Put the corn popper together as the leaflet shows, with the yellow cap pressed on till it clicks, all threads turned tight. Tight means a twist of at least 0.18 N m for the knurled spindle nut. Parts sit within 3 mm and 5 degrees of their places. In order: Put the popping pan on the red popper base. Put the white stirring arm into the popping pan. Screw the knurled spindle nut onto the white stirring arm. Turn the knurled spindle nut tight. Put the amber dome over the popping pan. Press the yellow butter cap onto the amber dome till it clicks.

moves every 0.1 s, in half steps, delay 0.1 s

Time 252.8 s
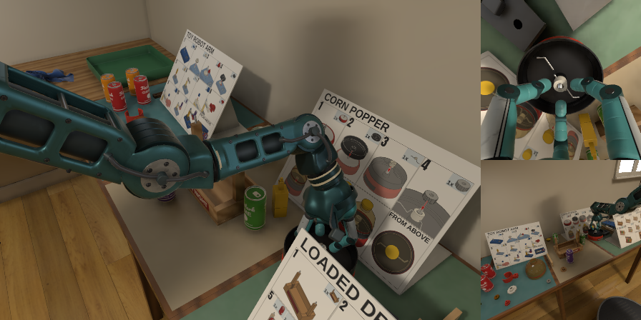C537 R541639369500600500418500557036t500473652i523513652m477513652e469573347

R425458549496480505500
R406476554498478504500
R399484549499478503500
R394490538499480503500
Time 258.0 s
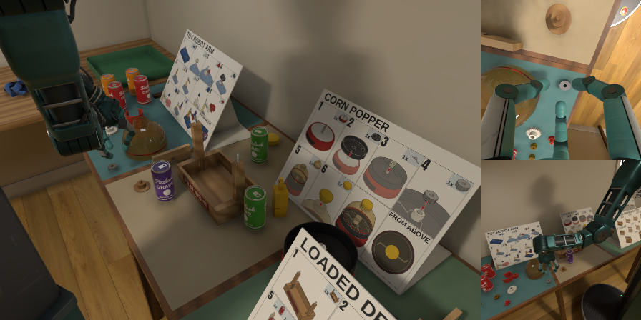C537 R408647459500600500404500473039t500472652i524514652m476514652e421590394

R466532517500508500500
R475524516
R487510511500502500500
R496502504
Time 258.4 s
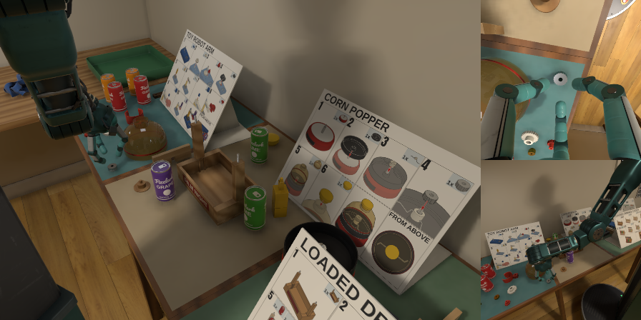C537 R401653462500600500403500477039t500472652i524514652m476514652e415584401

hold
hold
R504518498
R506534499
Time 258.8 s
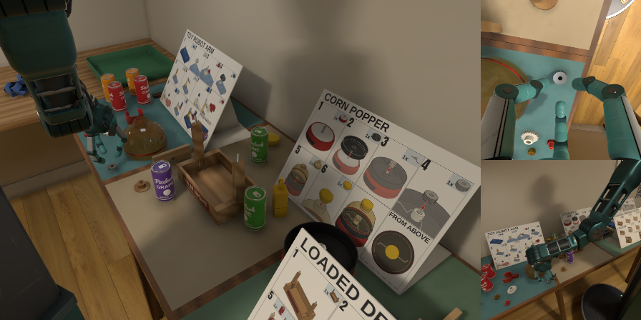C537 R401653462500600500403500478039t500472652i524514652m476514652e415584402

R508542499
R504538498
R502534498
R500524498
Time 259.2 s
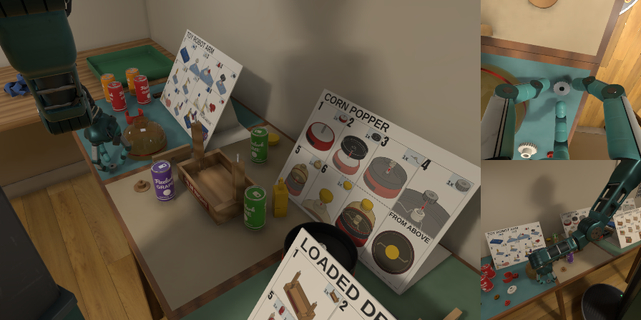C537 R402662462500600499402500478039t500472652i524514652m476514652e415583403

R500514500
hold
hold
hold
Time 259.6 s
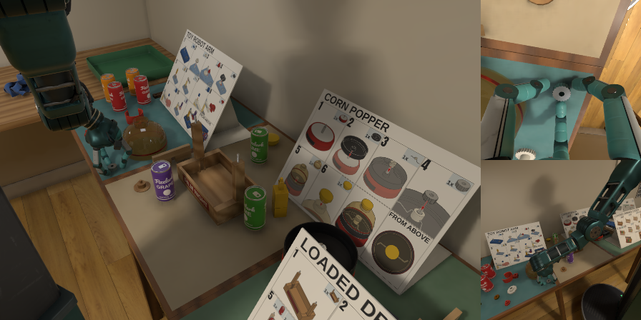C537 R402664462500600500403500478039t500472652i524514652m476514652e414582405

Rt500505500i496498500m504498500
hold
Rm504498500
Rt500505500i496498500m504498500
Ri496498500m504498500
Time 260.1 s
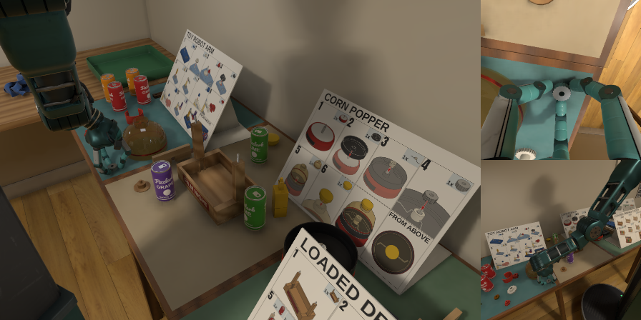C537 R402664462500600500403500478030t500477652i521512652m480512652e414582404

Rt500504500m504498500
Rt500505500i499499500m504498500
Rt500501500m501499500
Rt500504498i494496497m506497497
Rt500507496i489493495m510494495
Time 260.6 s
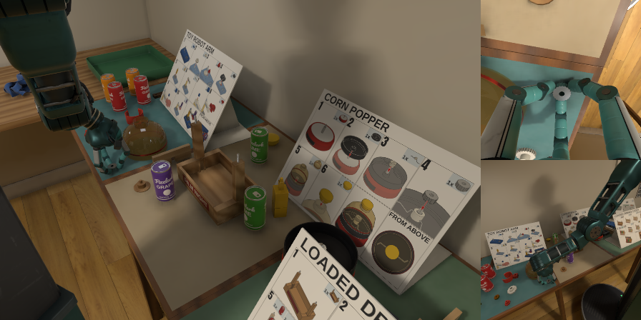C537 R402664462500600500403500478024t500481653i519511653m483510653e414582404

Ri491495496m508495496
Rt500506497
hold
hold
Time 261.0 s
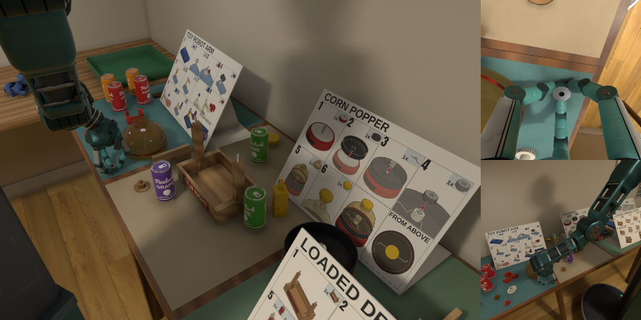C537 R402664462500600500403500478022t500482652i518510652m484509652e414582404

R502476500
R506450499
R521426490502498500500
R538414479502496500500t500507497i491495496m509495495
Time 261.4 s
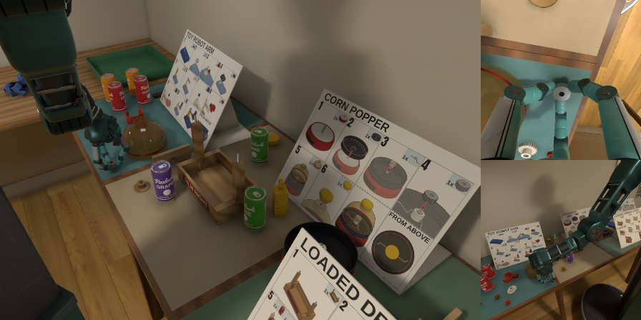C537 R403660462500600500403500478022t500481652i518510652m484509652e415584402

R555412469502494502500t500508497i489494495m511494495
R565414463502492502500t500509496i488493494m512494494
R574422458502492500500
R578428454502494498500
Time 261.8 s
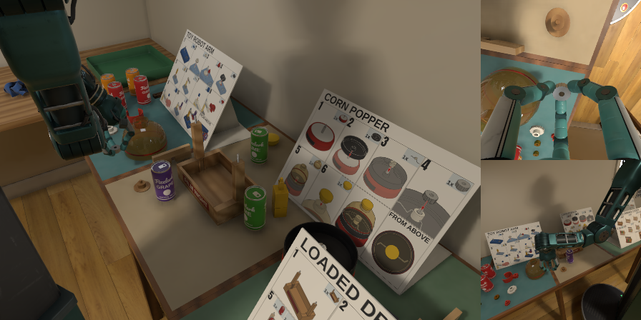C537 R412642457499600502404499474021t500482652i518510652m484509652e424591391

R583440447502496498500
R585450441502498498500
R588464433
R588478429500502498500
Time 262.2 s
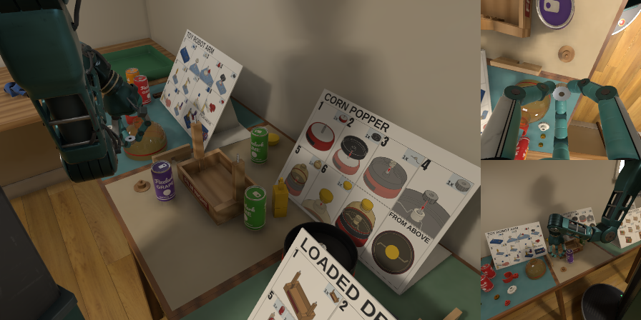C537 R429629446499600505404500471021t500482652i518510652m484509652e432596380

R587492425500506498500
R585500421498508498500
R583504421498510498500
R583504421498510496500
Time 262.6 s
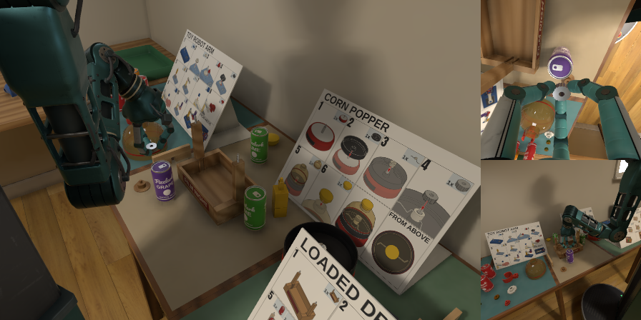C537 R446626431500600505403501474021t500482652i518510652m484509652e438599365

R583498421496512496500
R583492421496512498500
R585486423496514500500
R587484425498514498500
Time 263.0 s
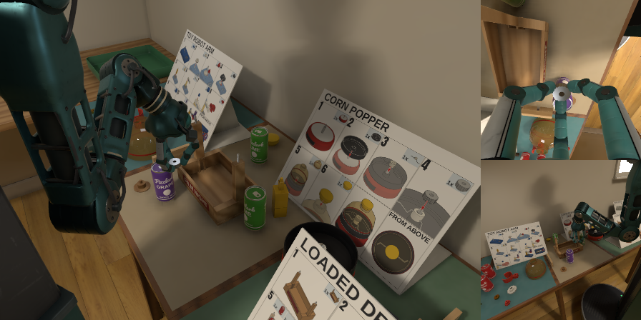C537 R463626414501600503402501481021t500482652i518510652m484509652e438599351

R588484429498512498500
R590486431496512498500
R596492436496512500500
R599498440498510500500
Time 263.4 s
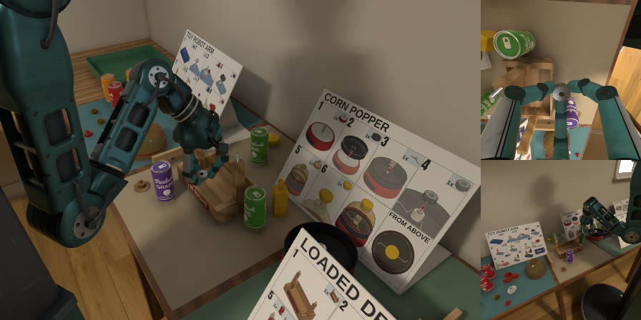C537 R481623399501600502400501491021t500482652i518510652m484509652e432599349

R603506445498508500500
R605512447498508498500
R605518451498508498500
R604522453498508498500
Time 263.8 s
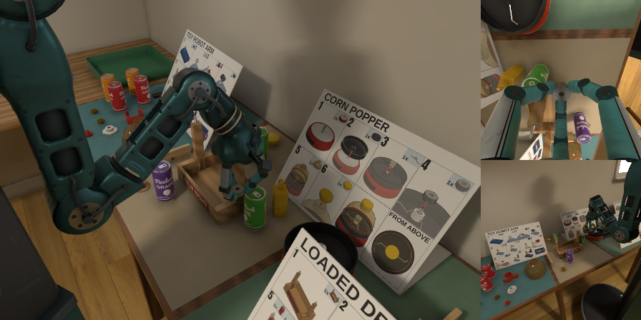C537 R501624387500600501400500497021t500482652i518510652m484509652e435599356

R600524456498506498500
R596526458498506500500
R585526463
R577524466500504498500
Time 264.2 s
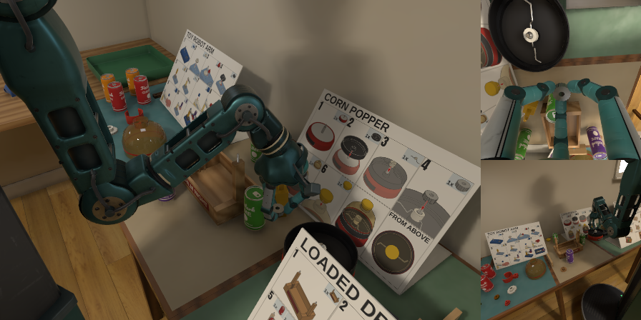C537 R521629377500600500400500502021t500482652i518510652m484509652e447599361

R565520471500504498500
R556516477500504498500
R544514482
R533510485500502500500
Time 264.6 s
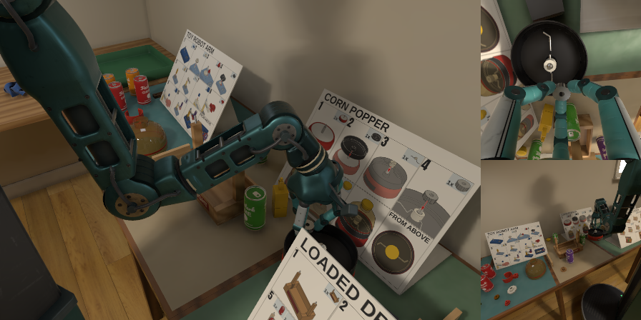C537 R535633371500600500400500505021t500482652i518510652m484509652e456598362

R519506492500502500500
hold
hold
hold
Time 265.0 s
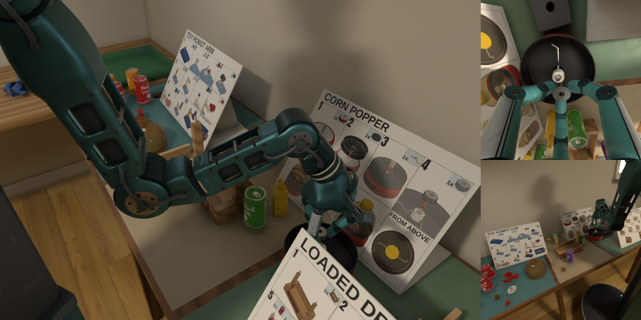C537 R540635369499600500400499506021t500482652i518510652m484509652e460597361

hold
R506512501
R512522499
R512526499
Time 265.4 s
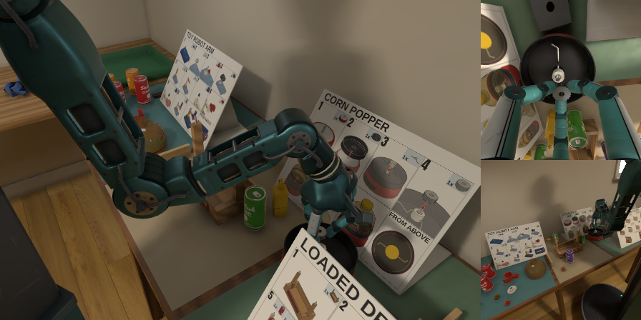C537 R540635369500600500400500506021t500482652i518510652m484509652e460597361

R506522501
R500518500
R498514500
R498512500
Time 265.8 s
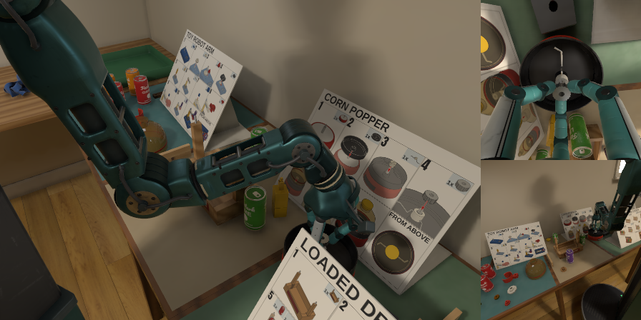C537 R542640369500600500400500506021t500482652i518510652m484509652e460597361

R500512500
hold
hold
hold
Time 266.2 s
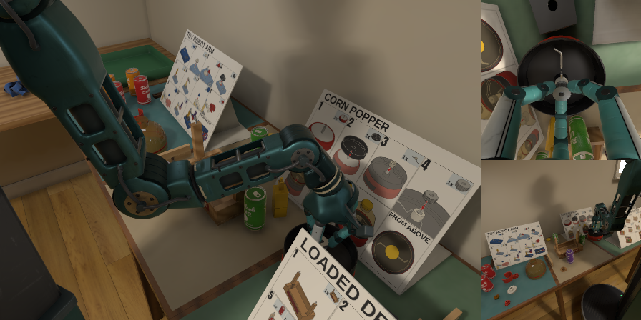C537 R542642368500600500400500506021t500482652i517510652m484509652e460597361

R498502502500542500500
R498502502500584500500
R498502502500606500500
R498500502500608500500
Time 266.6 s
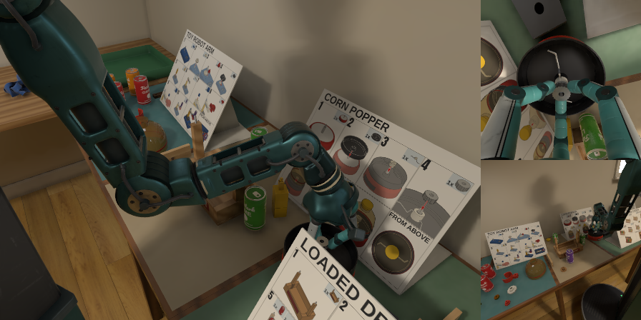C537 R542642368500600500406500533021t500481652i517510652m484509652e461596363

R498500502498610500500
R500500502498608502500t500509496i490493495m511494494
R500500502500608502500
R500500502500602502500t500507497i492495496m509496496
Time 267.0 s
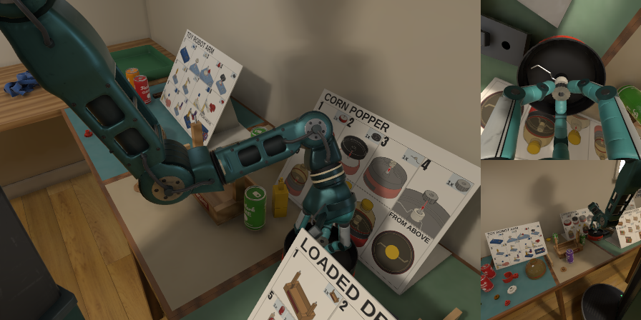C537 R542642368500600500454500589021t500481652i517510652m484509652e470593367

R498500502498568502500t500502499i497498499m503499499
Rt500499500i501500500m499500500
Rt500499500m499501500
Rt500498500i502501500m499501500
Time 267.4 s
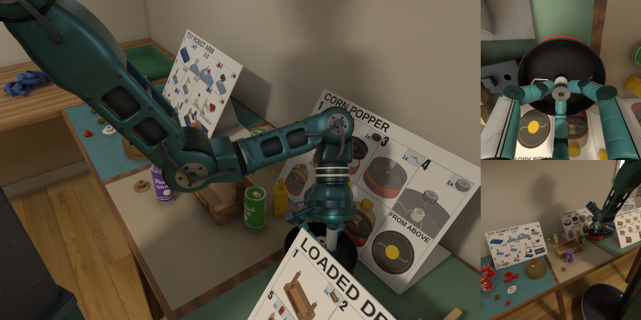C537 R541642368500600500501500600023t500480652i518510652m483510652e478589369

R500500502
R500500502500494500500i501500500
R502500502500462500500
R500500500502424500500
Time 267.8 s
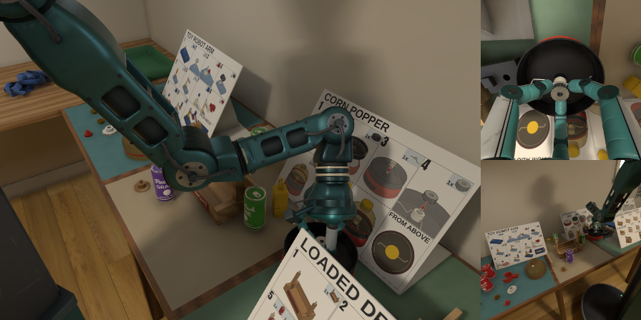C537 R541642369499600500499500600027t500478652i519511652m482510652e478589369

R498500500502404500500
R498500500500400498500t500502499
R500500500500402498500
R500500500500402498500
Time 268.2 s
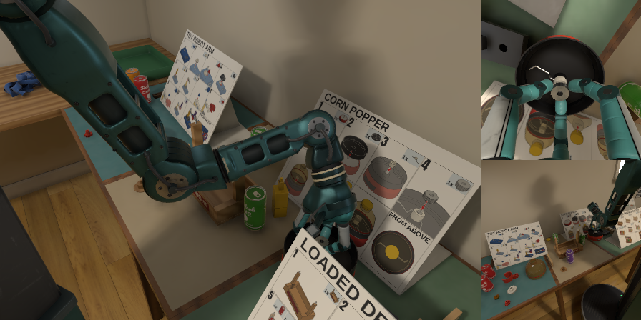C537 R541642369499600500443499582027t500477652i519511652m482510652e469594367

R500500500500400498500
R498500496500406498500
R495502486500440500500i499499500
R498502478500476500500
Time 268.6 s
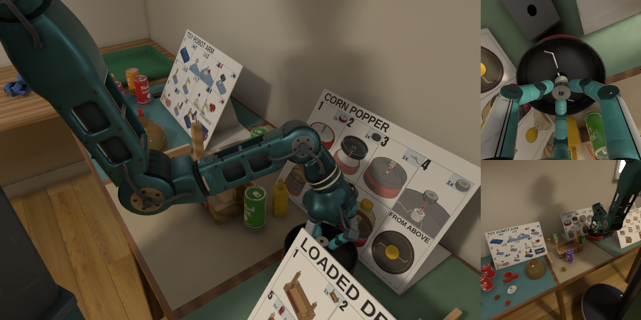C537 R541642369500600500404500527027t500478652i520511652m482510652e461596362

R519502490
R537502509
R519502536t500499501m505497498
R482502547m505497497
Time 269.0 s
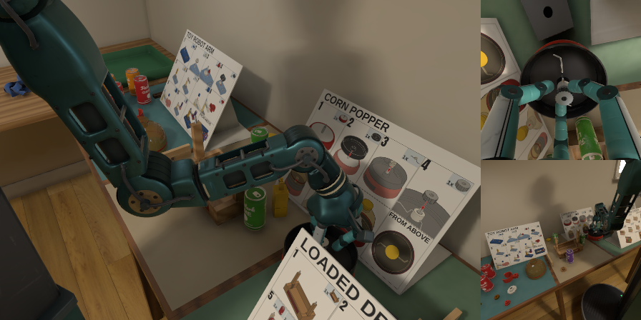C537 R544643367500600500401500516029t500479652i519511652m478513653e463596362

R448502526i494497498m501499499
R441500489i488493496
R476500456i491495497
R515504441t500506498i498499499
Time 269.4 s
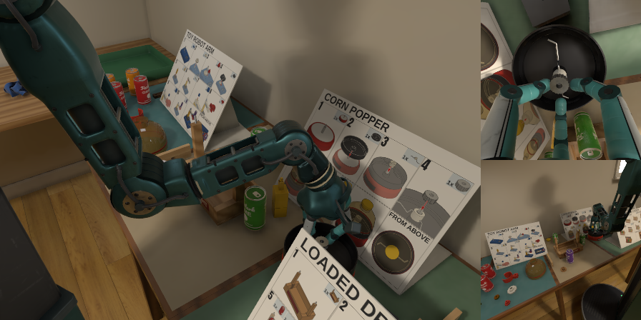C537 R538642371501600500401501516030t500473654i520511652m482510651e457597362

R545506470t500508497
R553502515t500507497i502501500
R526500546t500501499m507496498
R483500555m509495498
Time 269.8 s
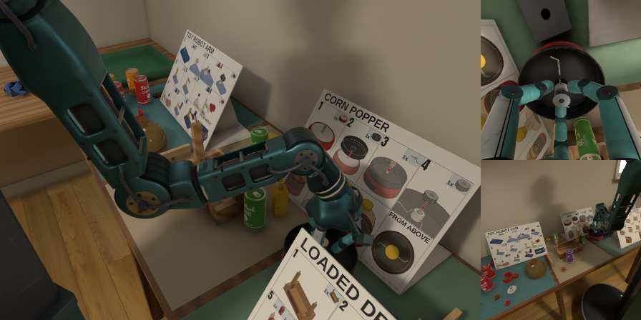C537 R544643367500600500401500516030t500479651i518510651m475514654e463596362

R447502528t500498501i496498499m503498499
R441502491t500499501i489494497m501500500
R476500454i491495497m499501500
R513504439i497499499
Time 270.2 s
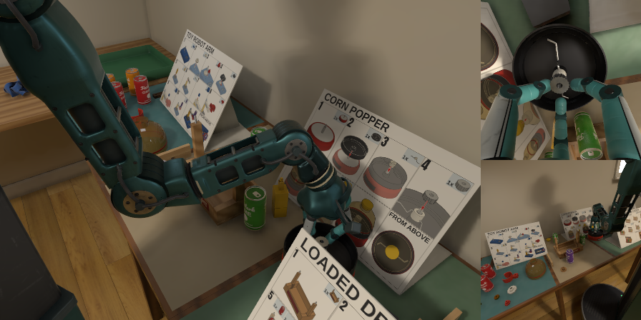C537 R539642372501600500401501516030t500473653i520512652m483510651e457597362

R545506468t500507497
R553502515t500507498i501501501
R528498547t500502500m508496498
R483500555t500499500m509495497
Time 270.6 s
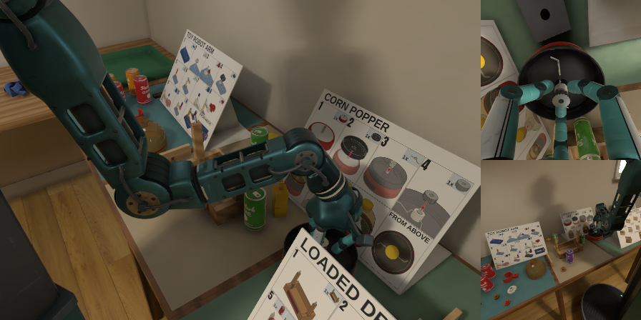C537 R544643366500600500401500516030t500479651i518510651m475515654e463596362

R447502530m503498499
R441502491t500499500i489494497
R476500454i491495497m499501500
R513504439i498499499
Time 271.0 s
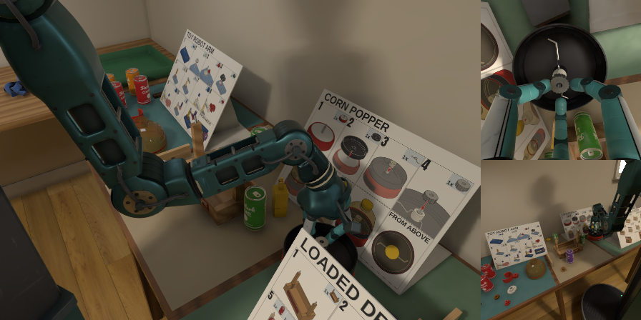C537 R539642372501600500401501516030t500473653i520512652m483510651e457597362

R545506470t500507498
R553502515t500506498
R528500547t500501500
R485502555m508495498
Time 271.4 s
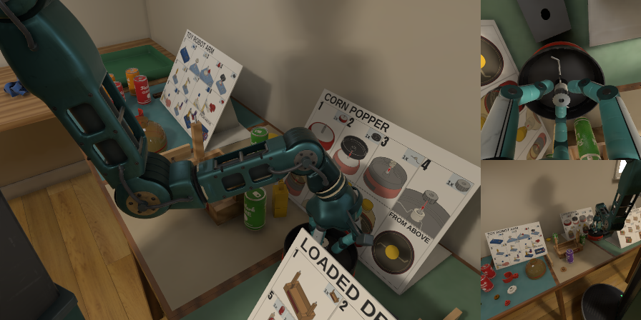C537 R544643367500600500401500516030t500479652i518510651m475514653e463596362

R447502528m503498499
R441502491i489494497m501500500
R476500454t500499500i491495497
R513504439t500505498i498499499
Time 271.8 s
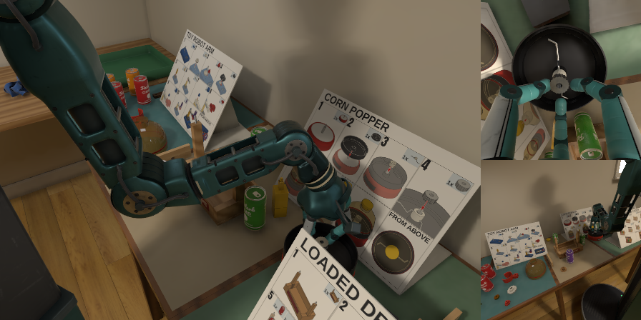C537 R539643372501600500401501516030t500473654i520512652m482510651e457597362

R543506470t500507498i500500501
R553502517t500506498
R528498549t500501500i501501501
R487500555m508496498
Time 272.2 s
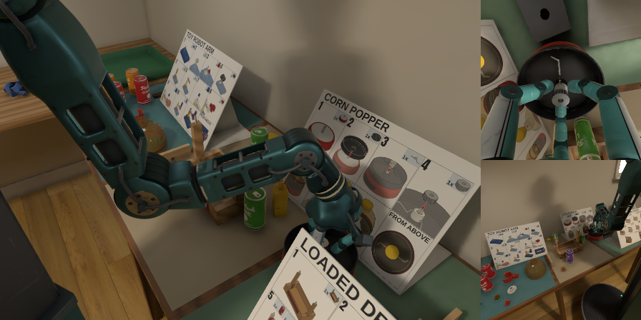C537 R544643367500600500401500516031t500479652i518511652m475514654e462596362

R458502526i496498498m502499499
R457502490i489494496
R484500477i490494496m499500500
R510502479i497498499
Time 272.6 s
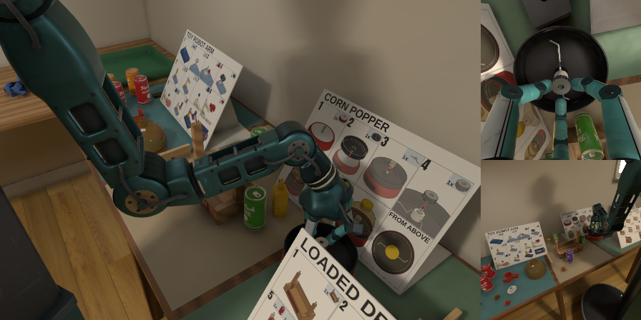C537 R540643371500600500401500516030t500475653i521512652m482511651e458597362

R513502487t500506498i500500501
R506500495t500505498
hold
hold
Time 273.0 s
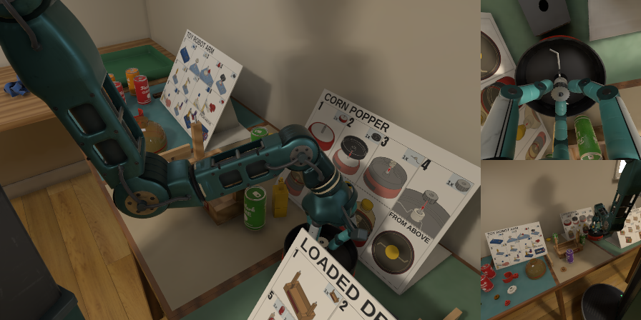C537 R541643368500600500401500516027t500478652i519511652m481511652e460597362

R500500502
hold
R499500492
R498500480i500500499
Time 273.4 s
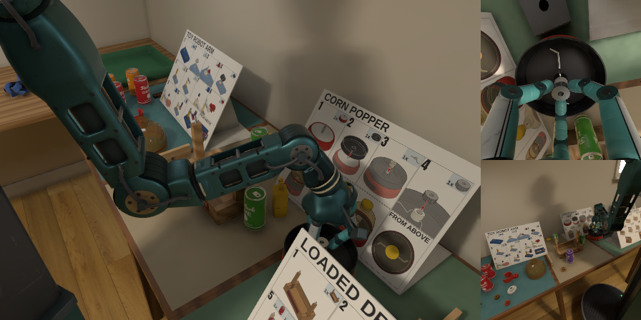C537 R541643369500600500401500516027t500478652i519511652m481511652e460597362

R510500483
R534500501
R534500525t500499500m504498499
R502500546m506497499
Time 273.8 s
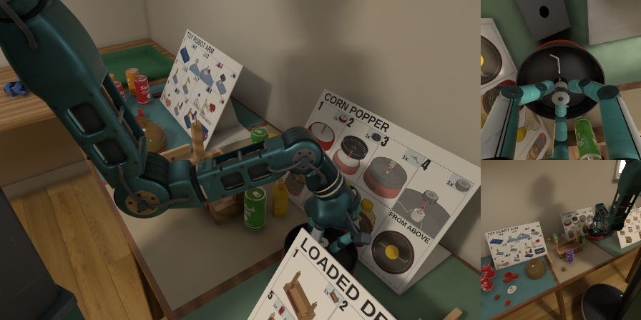C537 R543643367500600500401500516029t500480651i519511651m477513653e462596362

R463500539t500499501
R439502509i491495498m501500500
R456500472i488493497
R497502444t500502499i495497499
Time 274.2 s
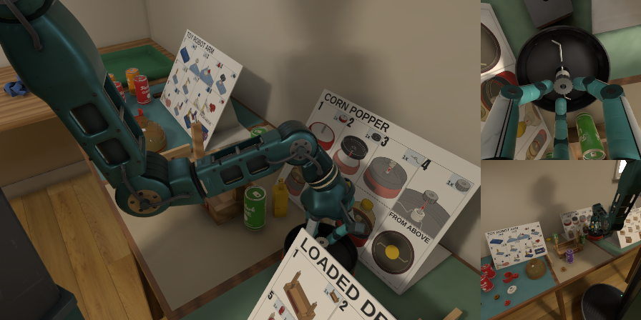C537 R540643372500600500401500516030t500476653i522513652m482510652e458597362

R530506450t500506498i499500500
R553504491t500508497
R543498534t500503499i502501500
R505498557t500499500m509495497
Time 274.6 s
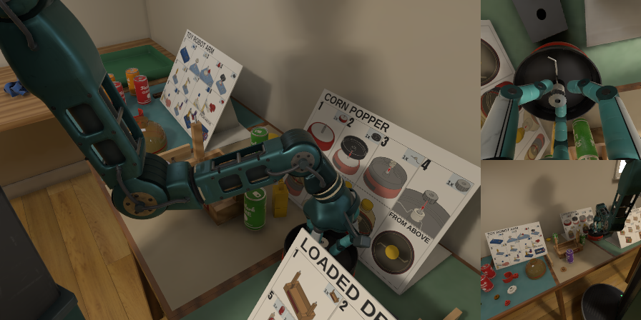C537 R543643366499600500401499516032t500478652i518510652m474515654e461596361

R462502543t500499501
R437502511i492496498m501499499
R456500470i488493497m499500500
R499502442i495497499
